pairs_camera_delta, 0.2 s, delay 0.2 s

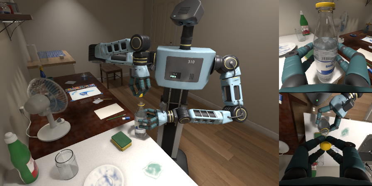R -1 2 632, -3 94 35, 68 27 -68, 1, tips 20 -8 129, 19 9 129, -19 9 129, -19 -9 129. L 7 137 709, -99 10 3, -2 -46 89, 51, tips 19 33 130, 19 -34 131, -19 -34 131, -19 33 131. Camera 556, 2 -89 -46

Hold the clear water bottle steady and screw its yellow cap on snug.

R: position x=+6 y=+13 z=+11 rotation rx=+4.0 ry=+0.2 rz=-0.3 grip=-1 thumb thumb_x=-1 thumb_y=+9 thumb_z=-4 index index_x=+0 index_y=-17 index_z=-8 middle middle_x=+0 middle_y=-16 middle_z=-8 ring ring_x=+0 ring_y=+18 ring_z=-9 | L: position x=+0 y=+0 z=+0 grip=-15 thumb thumb_x=+0 thumb_y=-12 thumb_z=-2 index index_x=+0 index_y=+19 index_z=-4 middle middle_x=+0 middle_y=+19 middle_z=-4 ring ring_x=+0 ring_y=-19 ring_z=-4
